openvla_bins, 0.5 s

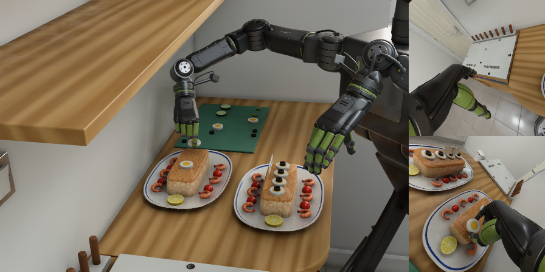R -34 13 1732, 5 90 44, 11 43 -90, 21, tips 15 22 124, 15 72 125, 7 44 71, -10 41 64, -22 39 58. L 262 44 1146, 4 90 43, 85 -26 46, 96, tips 15 12 123, 21 -106 124, 4 -106 125, -13 -107 122, -28 -104 102. Base. Camera 858, -4 -90 -43

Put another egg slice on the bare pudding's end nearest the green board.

127 129 126 128 128 128 17 129 129 128 127 128 128 128 128 128 128 128 127 129 129 127 128 128 128 128 128 128 255 128 128 128 128 128 128 128 128 128 128 128 128 128 128 128 128 128 128
